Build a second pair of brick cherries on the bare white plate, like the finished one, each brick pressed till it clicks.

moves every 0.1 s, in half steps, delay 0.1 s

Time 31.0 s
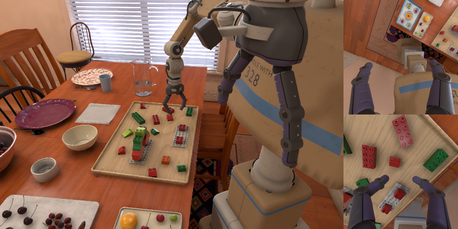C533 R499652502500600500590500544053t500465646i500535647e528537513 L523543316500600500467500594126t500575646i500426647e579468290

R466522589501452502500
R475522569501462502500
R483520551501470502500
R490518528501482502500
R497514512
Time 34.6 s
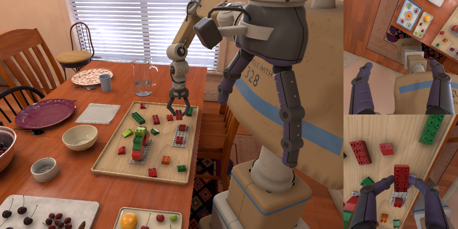C533 R506652486500600500600500500025t500480645i500521646e527538512 L523543316500600500467500594126t500575646i500426647e579468290

R520518455497526499500
R513518475497516499500
R507514491
R504510498500502500500
R502504499
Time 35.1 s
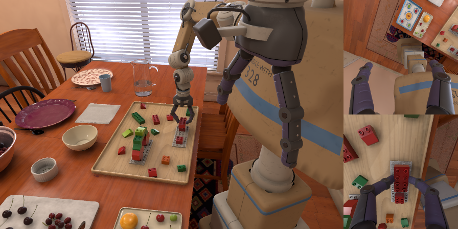C533 R509656478500600500598500483025t500480645i500521646e521542510 L523543316500600500467500594126t500575646i500426647e579468290

hold
hold
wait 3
R503512501
R503520501502498499500
R500516500
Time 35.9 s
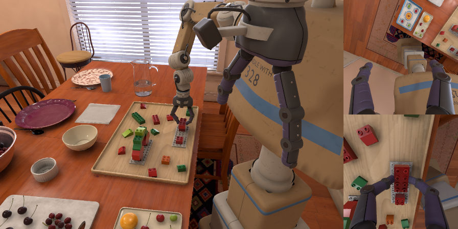C533 R509658478500600500598500482025t500480645i500521646e520543510 L523543316500600500467500594126t500575646i500426647e579468290

R497504497
hold
R501502497
R506502498
R508502499
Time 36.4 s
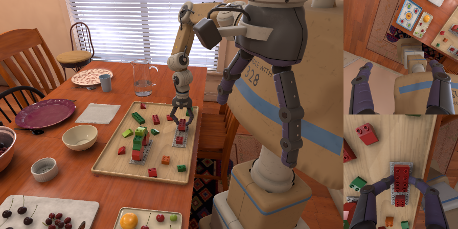C533 R508658478500600501599500483025t500480645i500522646e519544509 L523543316500600500467500594126t500575646i500426647e579468290

R507508501
R503514501
R500520500
R500522500
R503518501
